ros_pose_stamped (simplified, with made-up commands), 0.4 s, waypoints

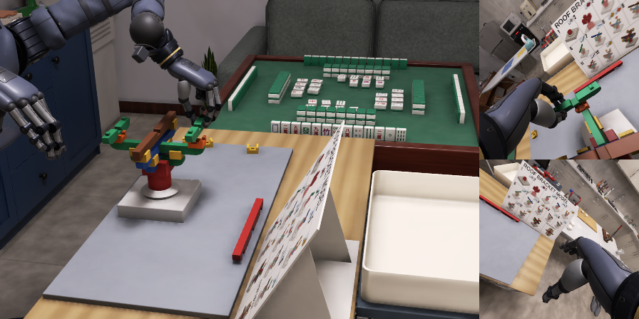R 424 -334 329, 0 0 -100, 100 0 0, 96, tips 15 -12 123, 21 106 124, 4 106 125, -13 107 122, -28 104 102. L 554 121 211, 4 0 -100, -100 -6 -4, 11, tips 15 -33 124, 24 -59 125, 6 -59 125, -10 -43 56, -22 -42 51. Camera 1033 -1199 743, -26 87 -41, 96 28 -2
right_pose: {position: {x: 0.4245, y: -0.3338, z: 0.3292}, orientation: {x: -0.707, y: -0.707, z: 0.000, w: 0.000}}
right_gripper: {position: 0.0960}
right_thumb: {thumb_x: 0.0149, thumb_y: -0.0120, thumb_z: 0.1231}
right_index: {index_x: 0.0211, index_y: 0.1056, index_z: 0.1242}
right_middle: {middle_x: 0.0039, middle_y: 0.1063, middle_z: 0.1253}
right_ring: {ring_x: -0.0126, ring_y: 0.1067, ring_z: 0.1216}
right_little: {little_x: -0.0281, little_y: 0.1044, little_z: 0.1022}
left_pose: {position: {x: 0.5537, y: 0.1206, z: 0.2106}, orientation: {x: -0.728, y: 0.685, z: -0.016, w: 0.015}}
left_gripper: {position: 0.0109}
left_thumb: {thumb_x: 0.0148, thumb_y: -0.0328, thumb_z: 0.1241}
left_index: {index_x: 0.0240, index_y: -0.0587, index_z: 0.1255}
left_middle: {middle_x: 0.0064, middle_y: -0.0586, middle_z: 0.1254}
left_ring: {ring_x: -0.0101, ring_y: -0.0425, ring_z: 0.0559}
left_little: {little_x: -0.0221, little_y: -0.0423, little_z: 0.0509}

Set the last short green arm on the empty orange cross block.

right_pose: {position: {x: 0.4242, y: -0.3338, z: 0.3292}, orientation: {x: -0.707, y: -0.707, z: 0.000, w: 0.000}}
left_pose: {position: {x: 0.5540, y: 0.1209, z: 0.2070}, orientation: {x: -0.727, y: 0.686, z: -0.016, w: 0.014}}
left_gripper: {position: 0.0000}
left_thumb: {thumb_x: 0.0160, thumb_y: -0.0497, thumb_z: 0.1183}
left_index: {index_x: 0.0224, index_y: -0.0503, index_z: 0.1226}
left_middle: {middle_x: 0.0057, middle_y: -0.0501, middle_z: 0.1218}
left_ring: {ring_x: -0.0102, ring_y: -0.0427, ring_z: 0.0558}
left_little: {little_x: -0.0217, little_y: -0.0423, little_z: 0.0508}
